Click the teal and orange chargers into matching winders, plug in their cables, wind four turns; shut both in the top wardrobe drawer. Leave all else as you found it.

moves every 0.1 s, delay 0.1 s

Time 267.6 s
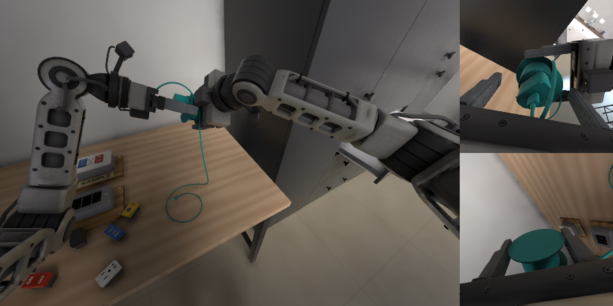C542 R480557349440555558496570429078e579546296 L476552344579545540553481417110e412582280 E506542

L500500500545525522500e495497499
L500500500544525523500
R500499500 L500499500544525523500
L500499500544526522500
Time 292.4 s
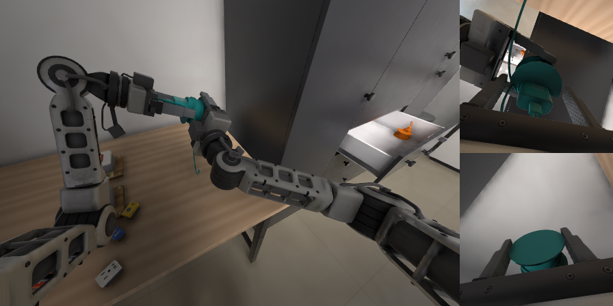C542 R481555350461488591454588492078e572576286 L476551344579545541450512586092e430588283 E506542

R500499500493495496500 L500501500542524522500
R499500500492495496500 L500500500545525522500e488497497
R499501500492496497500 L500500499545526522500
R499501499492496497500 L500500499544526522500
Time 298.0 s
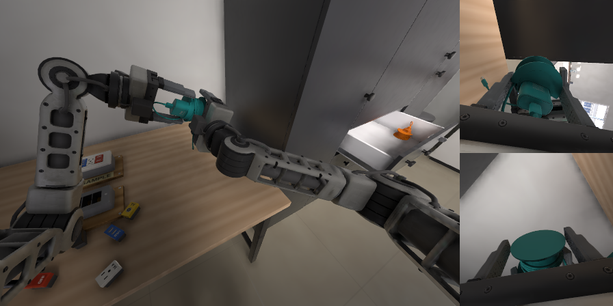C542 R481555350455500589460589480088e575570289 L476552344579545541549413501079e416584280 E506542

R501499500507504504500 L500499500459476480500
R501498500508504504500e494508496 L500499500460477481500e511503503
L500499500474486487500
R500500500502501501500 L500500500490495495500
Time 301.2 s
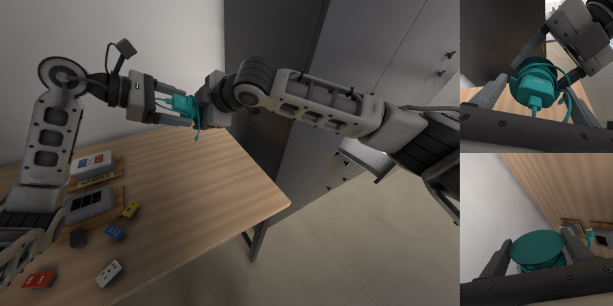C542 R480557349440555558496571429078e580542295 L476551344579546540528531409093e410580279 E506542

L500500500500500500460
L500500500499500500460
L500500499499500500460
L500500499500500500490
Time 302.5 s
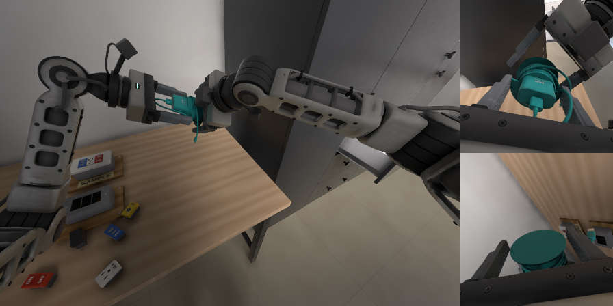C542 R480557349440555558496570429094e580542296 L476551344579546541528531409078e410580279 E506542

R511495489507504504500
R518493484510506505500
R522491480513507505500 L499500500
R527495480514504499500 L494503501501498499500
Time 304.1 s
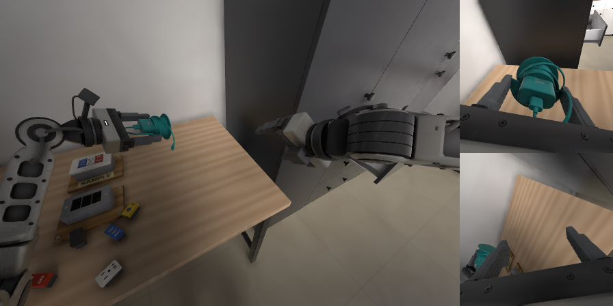C542 R532569328461562568576563486094e621531266 L446570349565535567558533426078e405593253 E506542

R539516489503483474500 L499501500500499500500
R539516489502482475500e512493472
R538515489502482476500e511496472
R534513490501483478500
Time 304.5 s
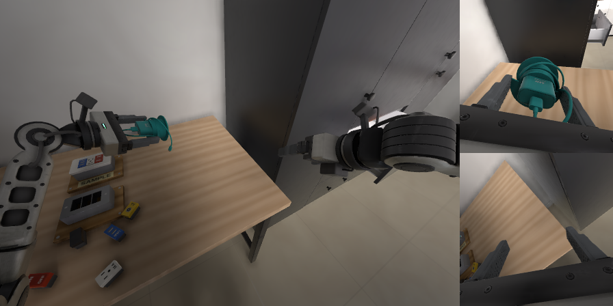C542 R549576323470572563595530511094e628528254 L445571349564535569560534427078e405593252 E506542

R529512492500486481500
R522509495501490487500
R514506496501493492500
R507502498500497495500
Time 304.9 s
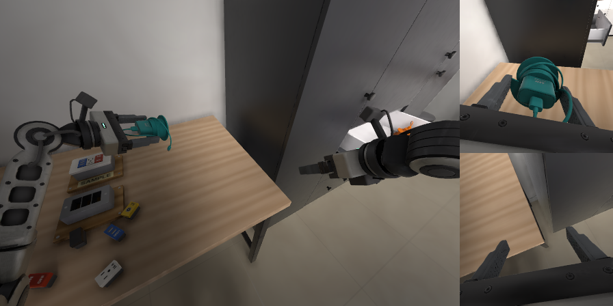C542 R562581320478578559595504531094e631529244 L445571349564535569560534427078e405593252 E506542

hold
R500500500500500500500
hold
hold
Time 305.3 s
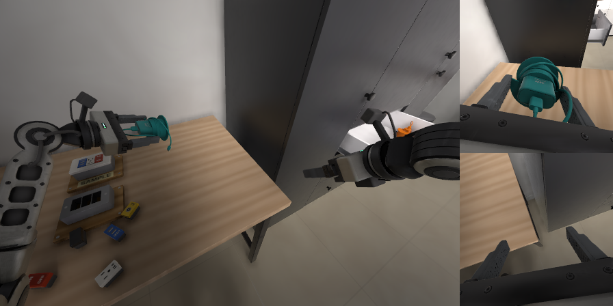C542 R564582319479579558594500534094e631529243 L445571349564535569560534427078e405593252 E506542

B499500501
B494500506
B484500517
B471499529
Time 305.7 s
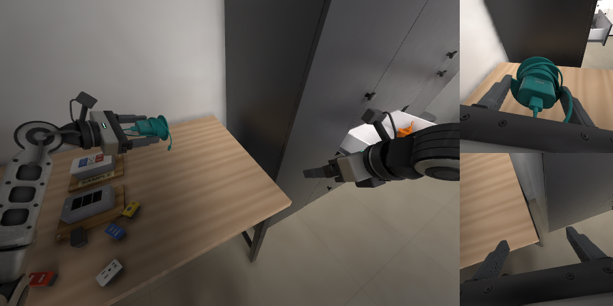C542 R564582319479579558594500534094e631529243 L445571349564535569560534427078e405593252 E506542

R498499499 L498498498 B460499541
L498498498 B451498550
B444497557
R500499499 B438496563
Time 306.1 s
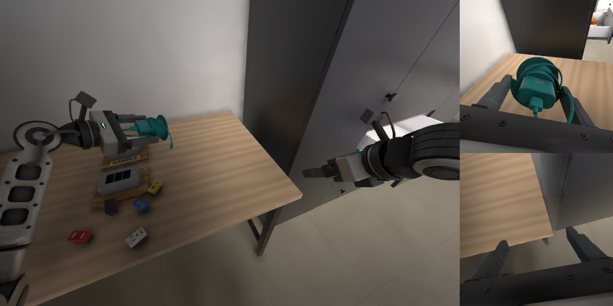C542 R563582320479579558594500534094e631529244 L444570349564535569560534427078e405593252 E506542

L500499498 B435496566
B435496567
R500500500 B437496565
B440496561
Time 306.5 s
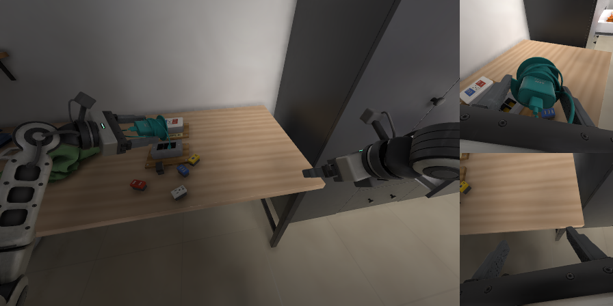C542 R563582320479579558594500534094e632529244 L444571349564534569560534427078e405593252 E506542

B446497555
B455498547
B465499537
R501501501 L502500502 B475499526
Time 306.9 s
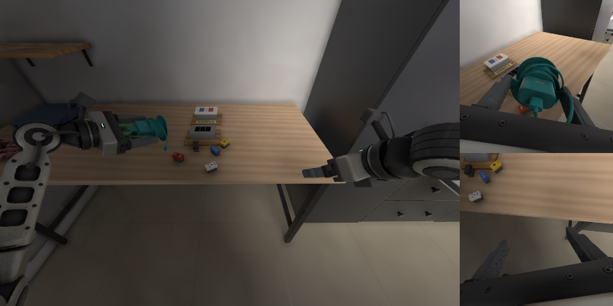C542 R563582320479579558594500534094e631529245 L444570349564534569560534427078e405593252 E506542

B487500514
R502501500 L502500502 B495500502
B496500493
B490500485
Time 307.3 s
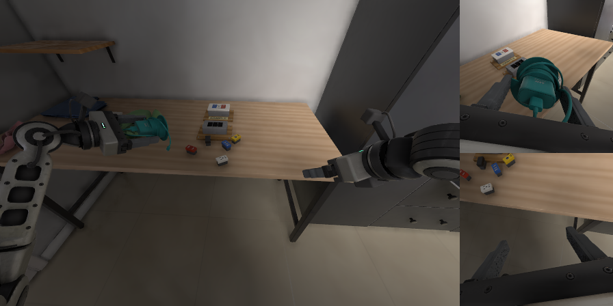C542 R563582320479579558594500534094e631529244 L445570349564534569560534427078e405593252 E506542

B483501479
B476501472
R500499499 L500499499 B471501465
R501499499 L501499499 B466501458
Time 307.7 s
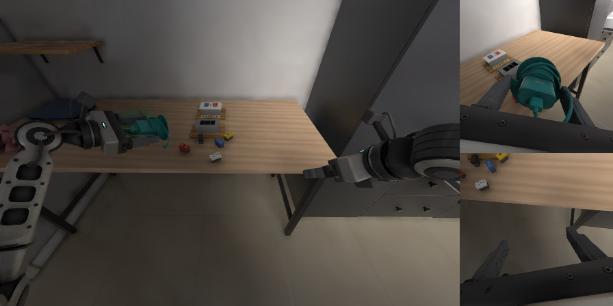C542 R564582319479579558594500534094e632529243 L445571349564535569560534427078e405593252 E506542

L501499499 B461501452
B456502446
B452503440
R500500499 B449503435
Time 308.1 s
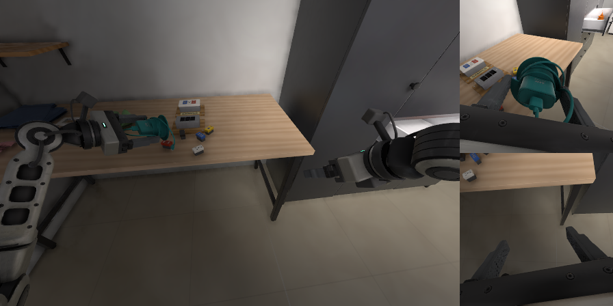C542 R564582319479579558594500534094e631529243 L445571349564535569560534427078e405593252 E506542

L500499500 B446503431
B442504427
B439505424
R500499499 B437505421
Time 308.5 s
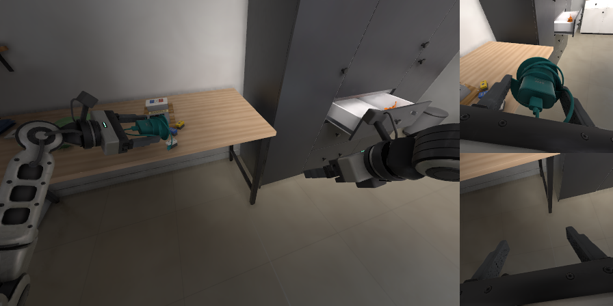C542 R564582319479579558594500534094e632530236 L445570349564535569560534427078e406593252 E506542

L500500499 B436505419
B434505417
B434505416
B434505416
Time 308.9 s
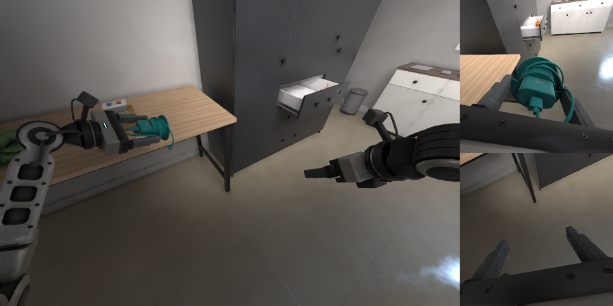C542 R564582319479579558594500534094e631530242 L445571349564535569560534427078e405593252 E506542

B434505417
B434505418
B436505420
B438505422
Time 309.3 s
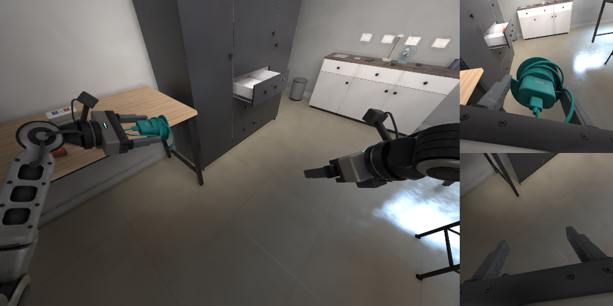C542 R564582319479579558594500534094e631530243 L445570349564535569560534427078e405593252 E506542

B441504425
B444503429
B447503433
B450503437
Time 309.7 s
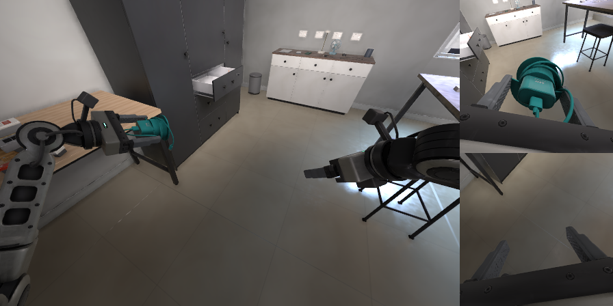C542 R564582319479579558594500534094e632530243 L445570349564535569560534427078e405593253 E506542

B454503442
R499500501 L499500500 B459502448
L499500500 B464501455
B469501461
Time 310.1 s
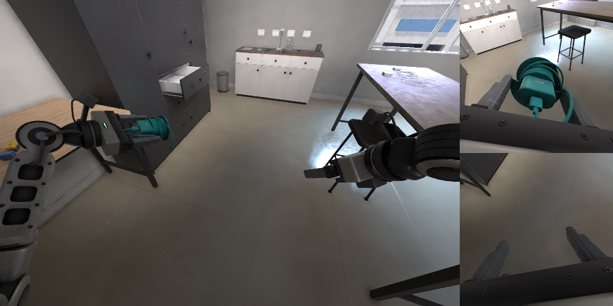C542 R564582319479579558594500534094e632530243 L445570349564535569560534427078e405593253 E506542

L499500500 B474501468
R499500500 B480501474
B486500481
B491500489
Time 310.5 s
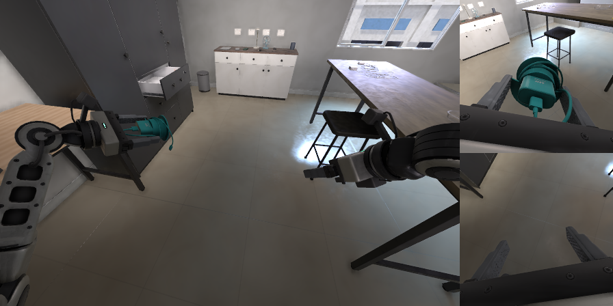C542 R564582319479579558594500534094e632530243 L445570349564534569560534427078e405593252 E506542

R499501501 L499500500
B503500500
B510500502
B516500503
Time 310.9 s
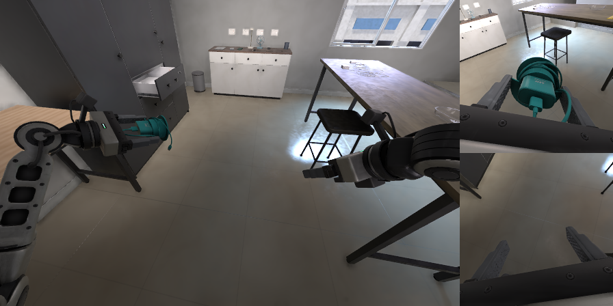C542 R563582319479579558594500534094e631530244 L445571349564535569560534427078e405593253 E506542

R501500501 B521500504
B527500505
B533500506
B538500507
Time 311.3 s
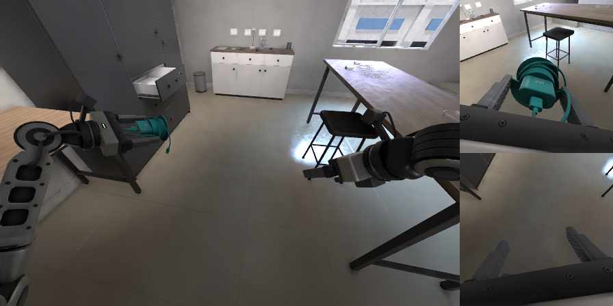C542 R563582320479579558594500534094e632530246 L445571349564535569560534427078e405593254 E506542

B543500508
B548500509
B553501510
B557501511
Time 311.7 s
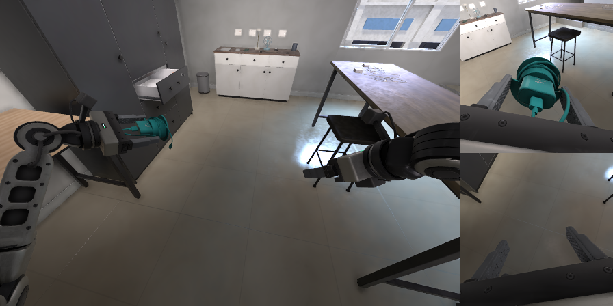C542 R564582320479579558594500534094e631530244 L445570349564534569560534427078e405593252 E506542

B561501511
B564500512
B567501512
B569501513
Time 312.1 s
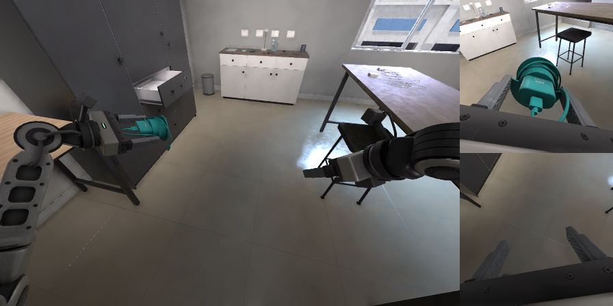C542 R564582320479579558594500534094e631529243 L445571349564535569560534427078e405593252 E506542

B571501513
B572501514
B573501514
B573501514
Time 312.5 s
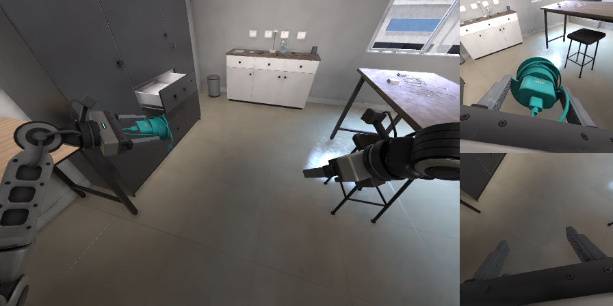C542 R563582319479579558594500534094e631529243 L445571349564535569560534427078e405593252 E506542

L500499500 B573501513
L500499500 B573501513
B572501513
B570501513
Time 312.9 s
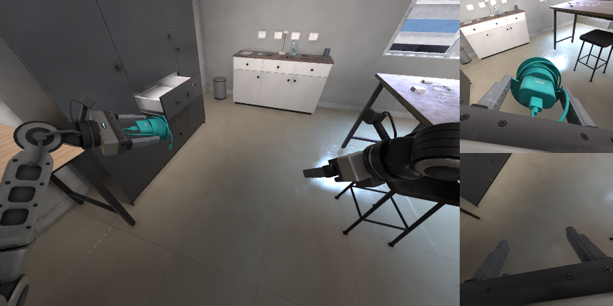C542 R563582319479579558594500534094e631529243 L445570349564535569560534427078e405593252 E506542

B567500513
B564500513
B562501512
B559501511
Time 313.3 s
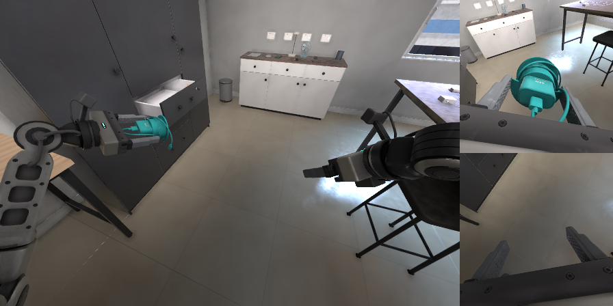C542 R563582319479579558594500534094e631529243 L445571349564535569560534427078e405593252 E506542

B554501510
B549500509
B545500508
B541500507
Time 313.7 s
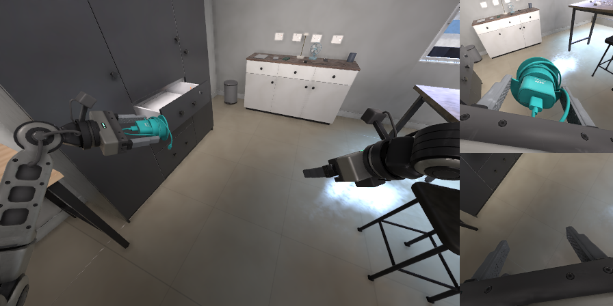C542 R564582319479579558594500534094e631529243 L445571349564535569560534427078e405593252 E506542

B535500507
B529500506
B523500504
B518500503
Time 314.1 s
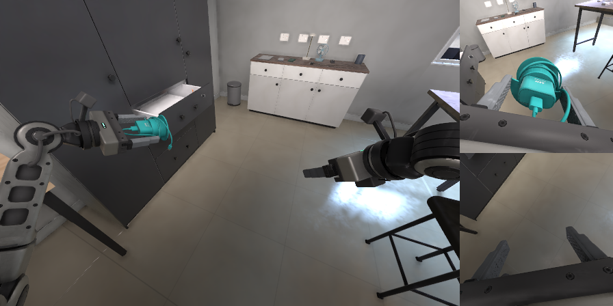C542 R564582319479579558594500534094e631529243 L445571349564535569560534427078e405593252 E506542

B512500502
hold
B503500501
B506500501
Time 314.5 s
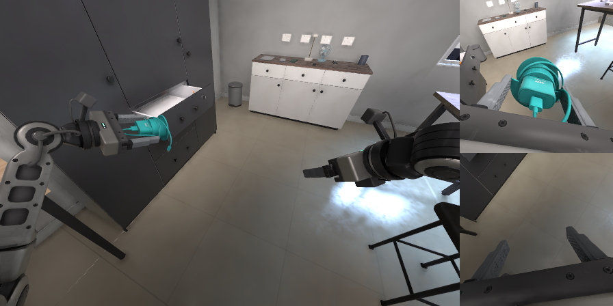C542 R564582319479579558594500534094e631529243 L445571349564535569560534427078e405593252 E506542

B513500502
B520500503
B526500505
B531501506
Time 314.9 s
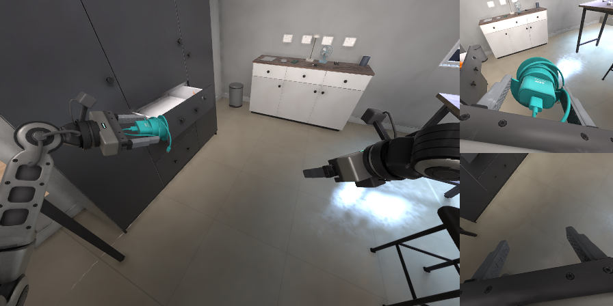C542 R564582320479579558594500534094e631530244 L445570349564535569560534427078e405593252 E506542

B536501506
B542500507
B547500508
B551500509
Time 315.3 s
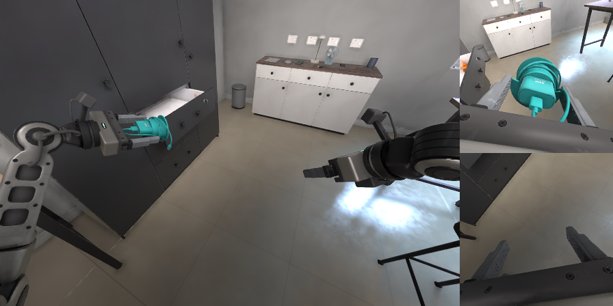C542 R564582320479579558594500534094e632530244 L445570349564534569560534427078e405593252 E506542

B555501510
B559501510
B563501511
B565500511
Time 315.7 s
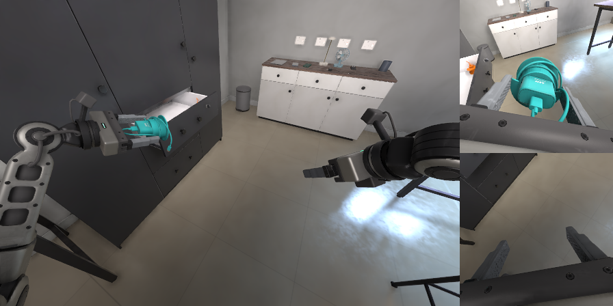C542 R564582320479579558594500534094e632530247 L445570349564535569560534427078e405593255 E506542

B568500512
B570501512
B572501513
B573501513
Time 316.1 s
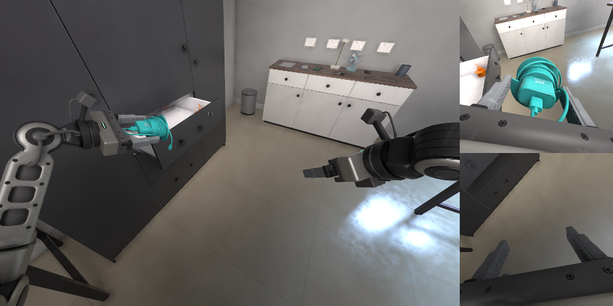C542 R563582320479579558594500534094e632529248 L445570349564535569560534427078e405593256 E506542

B573501513
B573501513
B573501513
B572501512
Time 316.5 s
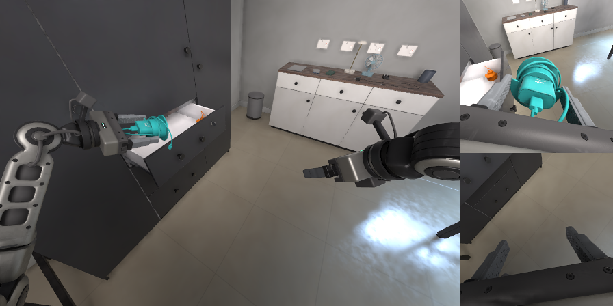C542 R563582319479579558594500534094e631529243 L445570349564535569560534427078e405593252 E506542

B570501512
B568500512
B566500512
B563501511
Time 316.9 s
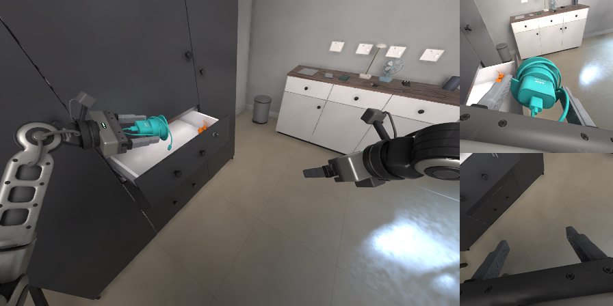C542 R564582319479579558594500534094e632529243 L445571349564535569560534427078e405593252 E506542

B559501510
B555500509
B551500509
B547500508
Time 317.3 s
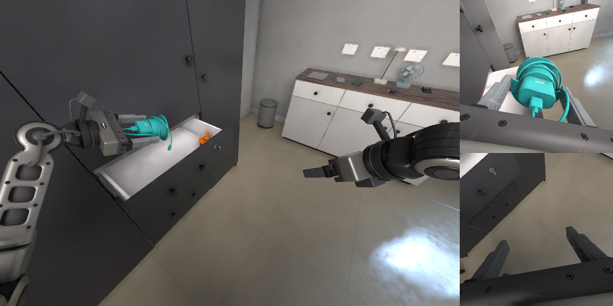C542 R564582319479579558594500534094e632529243 L445571349564535569560534427078e405593252 E506542

B542501507
B537501507
B531500506
B525500504
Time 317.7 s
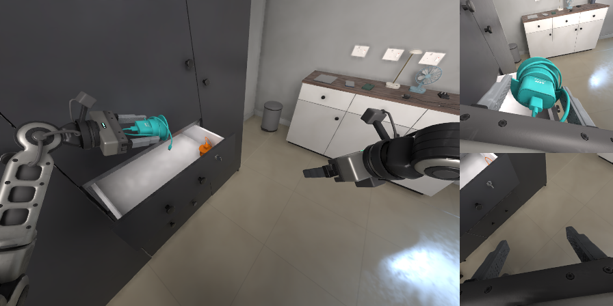C542 R563582319479579558594500534094e631529243 L445571349564535569560534427078e405593252 E506542

B519500503
B514500502
B508500502
hold
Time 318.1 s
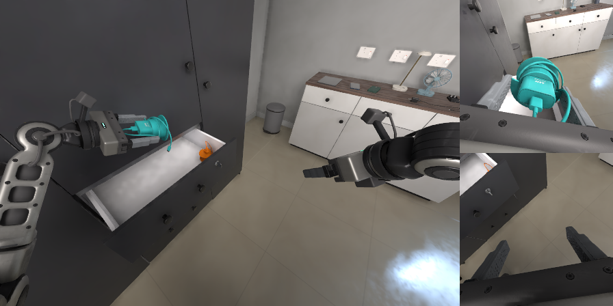C542 R564582319479579558594500534094e632529243 L445571349564535569560534427078e405593252 E506542

hold
hold
hold
hold
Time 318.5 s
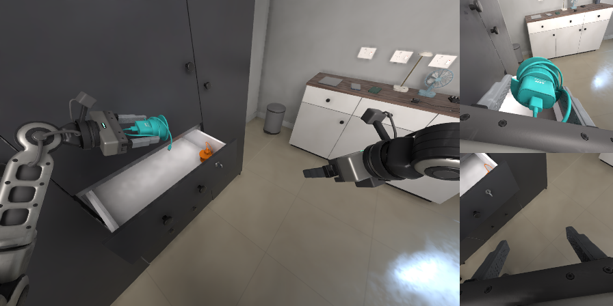C542 R564582320479579558594500534094e632529244 L445570349564535569560534427078e405593252 E506542

B500500504
B500500518
L499500500 B500500536
B500500549
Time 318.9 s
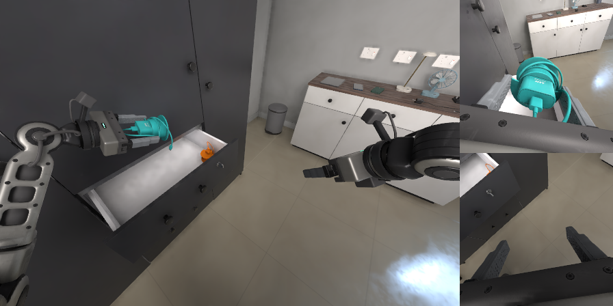C542 R563582319479579558594500534094e631530243 L445570349564535569560534427078e405593252 E506542

R498500501 B500500551
R499500500 L500499499 B500500542
B500500525
hold
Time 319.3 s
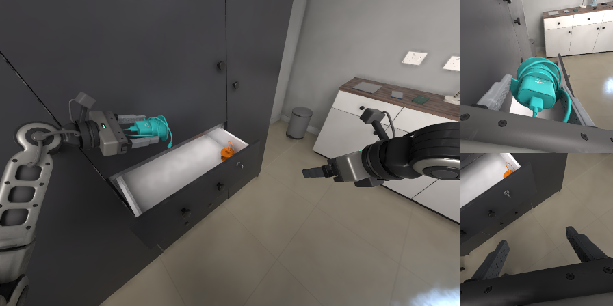C542 R563582320479579558594500534094e631529244 L444571349564534569560534427078e405593252 E506542

R502500499 L502499500
hold
hold
hold
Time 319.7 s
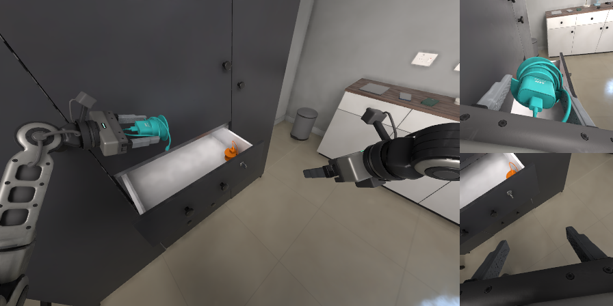C542 R564582319479579558594500534094e631530243 L445570349564535569560534427078e405593252 E506542

L500500500
hold
L500504500497499499500
L500510499492499498500
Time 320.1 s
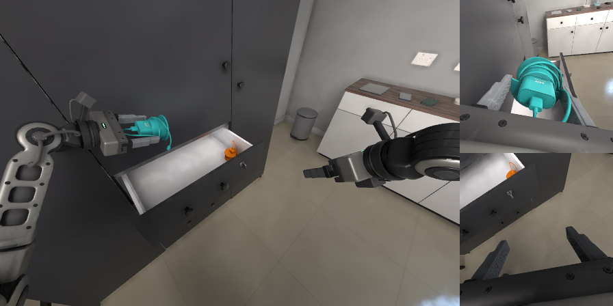C542 R564582319479579558594500534094e631530243 L445570349564535569560534427078e405593252 E506542

L500517498487498497500
L500523498482496496500
L500530497477494496500
L500535497474493496500
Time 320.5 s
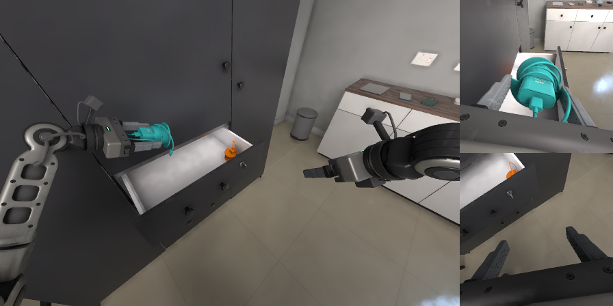C542 R564582319479579558594500534094e631530243 L445578348563544564564517425078e404592252 E506542

L500538498475492497500e501499506
L499540499478492499500e504501506
L499545501484495501500e505503502
L499550504491498504500e507505499
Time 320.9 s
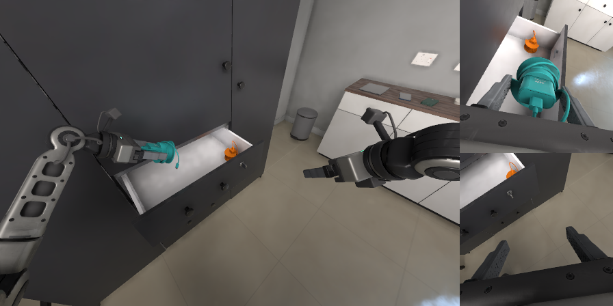C542 R564582319479579558594500534094e631530243 L445594347559562551572487432078e404591255 E506542

L499552505495500506500e509507499
L498552505496500506500
L498552505496500506500
L499551506496500506500
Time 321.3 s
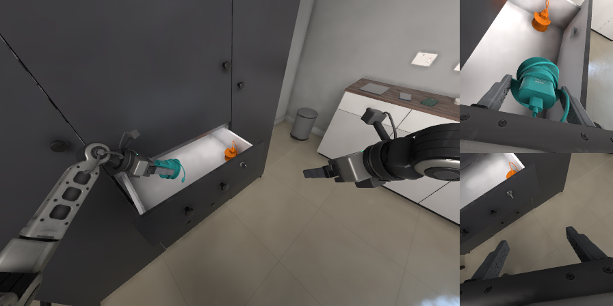C542 R564582319479579558594500534094e631530243 L444617349554572544574485435078e408594255 E506542

L502543507496500506500
L506534508496500506500
L510526509496500506500e516504514
L513522510496500506500
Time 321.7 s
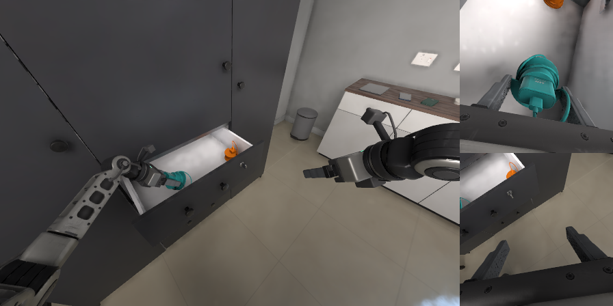C542 R564582319479579558594500534094e631530243 L445636352547579539575487435078e412595259 E506542

L515519511496500506500
L514517511496500507500
L512513509493500509500
L509508506491499511500
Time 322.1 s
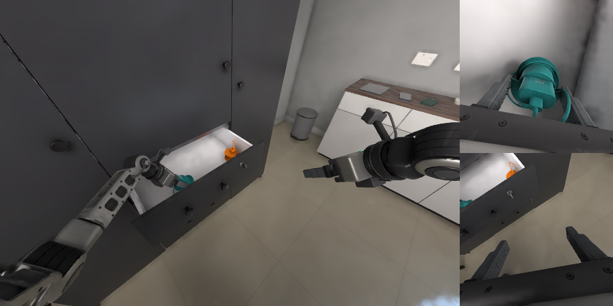C542 R564582319479579558594500534094e631530243 L451645357539586534576490436078e420595267 E506542

L506505505490499513500
L505504504490500514500
L506503504490500514500
L505504503489500515500
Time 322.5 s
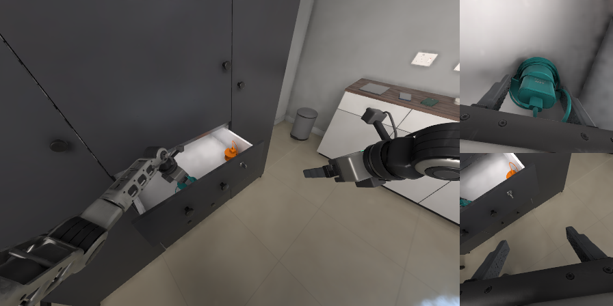C542 R564582319479579558594500534094e632530243 L454648359525594522578494437078e427591278 E506542

L505505503489500514500e523480528
L505505503490500513500e524476528
L503504503492500511500e523479523
L502504502494500508500e520484516
